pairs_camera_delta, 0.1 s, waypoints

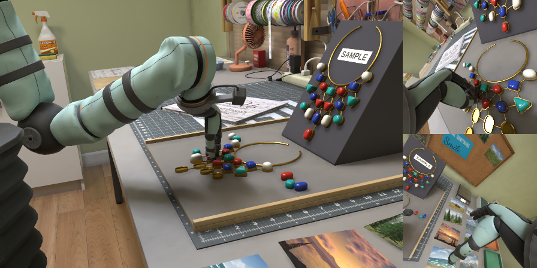R 20 -175 416, 7 95 30, 99 -4 -11, 81, tips 13 -10 103, 18 89 104, 3 90 105. L 21 33 740, 7 95 30, -19 31 -93, 2, tips 13 -32 105, 18 -46 105, 3 -48 106. Camera 286, -7 -95 -30

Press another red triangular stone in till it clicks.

R: position x=+1 y=+0 z=+0 | L: position x=-1 y=-10 z=-3 rotation rx=+0.0 ry=+0.2 rz=+0.0 grip=+5 thumb thumb_x=+0 thumb_y=+3 thumb_z=+0 index index_x=+0 index_y=-3 index_z=+0 middle middle_x=+0 middle_y=-3 middle_z=+0
